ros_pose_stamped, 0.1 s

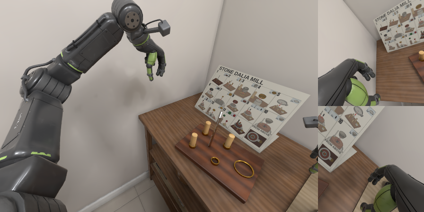R 543 -298 130, 1 1 -100, 92 -40 1, 52, tips 15 13 124, 23 80 125, 7 80 125, -10 40 66, -22 39 60. L 525 279 325, 0 1 -100, -100 9 0, 40, tips 15 -19 124, 24 -74 125, 6 -74 125, -10 -40 66, -21 -39 59. Base. Head 28 36. Camera 100 41 524, 72 38 -58, 47 -89 0
right_pose: {position: {x: 0.5429, y: -0.2982, z: 0.1295}, orientation: {x: 0.837, y: 0.548, z: 0.008, w: 0.001}}
right_gripper: {position: 0.0525}
right_thumb: {thumb_x: 0.0153, thumb_y: 0.0128, thumb_z: 0.1239}
right_index: {index_x: 0.0234, index_y: 0.0803, index_z: 0.1254}
right_middle: {middle_x: 0.0066, middle_y: 0.0802, middle_z: 0.1251}
right_ring: {ring_x: -0.0102, ring_y: 0.0399, ring_z: 0.0659}
right_little: {little_x: -0.0217, little_y: 0.0389, little_z: 0.0595}
left_pose: {position: {x: 0.5245, y: 0.2789, z: 0.3250}, orientation: {x: -0.674, y: 0.739, z: 0.004, w: 0.002}}
left_gripper: {position: 0.0400}
left_thumb: {thumb_x: 0.0152, thumb_y: -0.0192, thumb_z: 0.1241}
left_index: {index_x: 0.0240, index_y: -0.0740, index_z: 0.1253}
left_middle: {middle_x: 0.0062, middle_y: -0.0744, middle_z: 0.1253}
left_ring: {ring_x: -0.0096, ring_y: -0.0402, ring_z: 0.0656}
left_little: {little_x: -0.0215, little_y: -0.0391, little_z: 0.0591}
base: {forward: 0.0000, left: 0.0000, turn_left: 0.000}
head: {pan: 0.484, tilt: 0.621}

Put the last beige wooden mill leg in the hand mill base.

right_pose: {position: {x: 0.5356, y: -0.3513, z: 0.1303}, orientation: {x: 0.866, y: 0.499, z: 0.007, w: 0.001}}
right_gripper: {position: 0.0523}
right_thumb: {thumb_x: 0.0154, thumb_y: 0.0129, thumb_z: 0.1239}
right_index: {index_x: 0.0233, index_y: 0.0809, index_z: 0.1256}
right_middle: {middle_x: 0.0066, middle_y: 0.0801, middle_z: 0.1251}
right_ring: {ring_x: -0.0102, ring_y: 0.0398, ring_z: 0.0657}
right_little: {little_x: -0.0214, little_y: 0.0388, little_z: 0.0596}
left_pose: {position: {x: 0.5246, y: 0.2790, z: 0.3248}, orientation: {x: -0.674, y: 0.739, z: 0.004, w: 0.001}}
left_gripper: {position: 0.0399}
left_thumb: {thumb_x: 0.0153, thumb_y: -0.0187, thumb_z: 0.1241}
left_index: {index_x: 0.0241, index_y: -0.0744, index_z: 0.1253}
left_middle: {middle_x: 0.0062, middle_y: -0.0747, middle_z: 0.1253}
left_ring: {ring_x: -0.0097, ring_y: -0.0401, ring_z: 0.0655}
left_little: {little_x: -0.0212, little_y: -0.0391, little_z: 0.0588}
